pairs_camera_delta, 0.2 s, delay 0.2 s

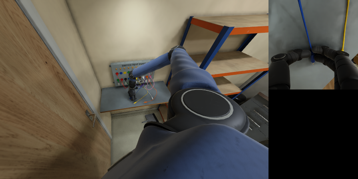R -33 111 1150, -5 72 70, 54 60 -58, 5, tips 0 -18 158, 15 5 159, -15 14 160. Base. Head -44 46. Camera 915, 0 -69 -73

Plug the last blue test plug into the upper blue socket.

position x=+0 y=+2 z=+2 rotation rx=-0.1 ry=-0.1 rz=+0.0 grip=-5 thumb thumb_x=+0 thumb_y=+21 thumb_z=-12 index index_x=+0 index_y=-13 index_z=-9 middle middle_x=+0 middle_y=-18 middle_z=-10 | base forward=+0 left=+0 turn_left=+0.0
